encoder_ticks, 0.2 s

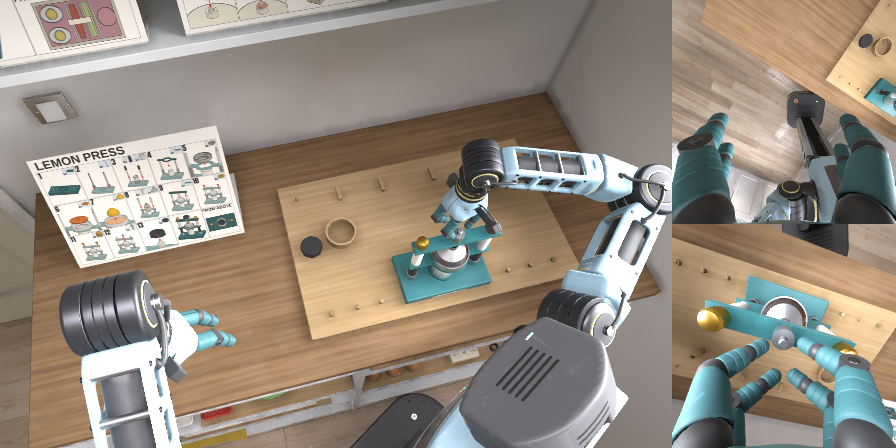R joints 131 83 -115 129 -77 99 148, 353 -310 1106, 0 0 -100, 21 98 0, 28, tips 17 -23 130, 19 21 131, -19 11 127, -19 -11 127. L joints 160 35 -129 73 -42 115 -61, 412 261 1386, 0 0 -100, 0 -100 0, 112, tips 19 66 131, 19 -66 131, -19 -66 131, -19 66 131. Torso joints 756. Base. Camera 173 210 2047, 33 -32 -89, -69 -72 0
3540,2995,735,3519,1173,3173,3737,28,17,-23,130,19,21,131,-19,11,127,-19,-11,127,3870,2449,582,2884,1572,3353,1359,112,19,66,131,19,-66,131,-19,-66,131,-19,66,131,756,0,0,2048

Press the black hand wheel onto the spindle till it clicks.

3551,2911,772,3451,1233,3188,3715,61,18,-40,131,19,39,131,-19,37,131,-19,-37,130,3869,2448,582,2882,1572,3353,1358,112,19,66,131,19,-66,131,-19,-66,131,-19,66,131,756,0,0,2048
